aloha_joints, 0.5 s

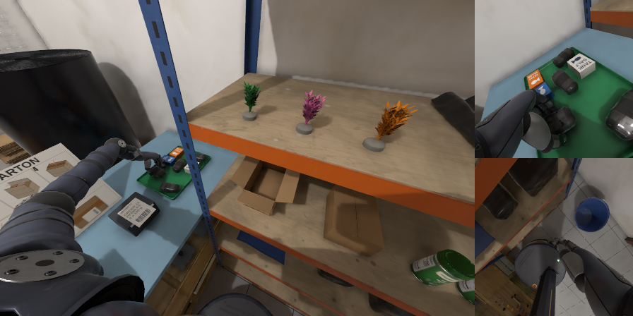R joints 55 124 -124 123 117 -31 51, 91 -381 811, 3 88 -47, 6 -47 -88, 30, tips 56 104 74, 27 144 97, 4 153 102, -18 145 97, -40 122 85. L joints 33 61 -28 53 93 -61 -37, 530 569 804, -13 -15 -98, -98 20 10, 40, tips 15 -15 125, 21 -70 125, 4 -70 125, -13 -69 122, -27 -74 110. Torso joints 684. Base. Head 17 43. Camera 129 25 1401, 70 22 -68, 30 -96 0
[0.574, 1.071, -0.497, 0.929, 1.620, -1.064, -0.637, 0.42, 0.015, -0.015, 0.125, 0.021, -0.070, 0.125, 0.004, -0.070, 0.125, -0.013, -0.069, 0.122, -0.027, -0.074, 0.110, 0.967, 2.157, -2.165, 2.155, 2.037, -0.533, 0.899, 0.31, 0.056, 0.104, 0.074, 0.027, 0.144, 0.097, 0.004, 0.153, 0.102, -0.018, 0.145, 0.097, -0.040, 0.122, 0.085, 0.684, 0.000, 0.000, 0.000, 0.300, 0.749]

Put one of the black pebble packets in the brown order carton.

[0.574, 1.072, -0.497, 0.930, 1.620, -1.064, -0.637, 0.23, 0.016, -0.041, 0.119, 0.020, -0.058, 0.122, 0.004, -0.064, 0.123, -0.012, -0.065, 0.121, -0.027, -0.067, 0.110, 0.967, 2.157, -2.165, 2.155, 2.037, -0.533, 0.898, 0.31, 0.056, 0.104, 0.075, 0.027, 0.144, 0.097, 0.004, 0.153, 0.102, -0.018, 0.145, 0.097, -0.040, 0.122, 0.085, 0.684, 0.000, 0.000, -0.001, 0.298, 0.749]
